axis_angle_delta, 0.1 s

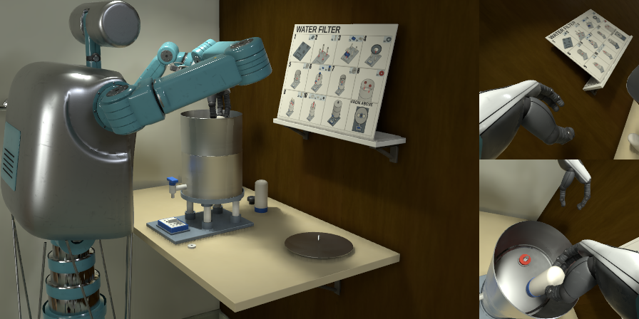R 459 -19 347, 0 0 -100, 83 56 0, 37, tips 15 20 124, 24 71 126, 6 72 126. L 599 182 413, 43 -25 -87, -75 43 -50, 46, tips 15 -16 124, 24 -77 125, 6 -78 126. Base. Camera -395 -1467 618, 53 82 -23, 84 -54 1

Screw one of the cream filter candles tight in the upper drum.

right position: 0.0 0.0 0.0; rotation: 0.00 0.00 -1.00 25.4; gripper: 2.1; thumb: 0.2 1.5 -0.3; index: -0.1 -0.8 -0.2; middle: 0.0 -1.0 -0.3
left position: 0.0 0.0 0.0; gripper: 4.6; thumb: 0.0 0.0 0.0; index: 0.0 0.1 0.0
base: 0.0 0.0 0.0
